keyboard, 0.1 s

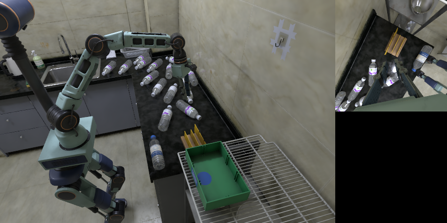R 63 612 857, 14 98 -10, -55 -1 -83, 24. Base. Camera 941, -4 65 76, 100 6 0

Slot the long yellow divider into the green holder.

> a3 f21 s9 k1 e4 l1
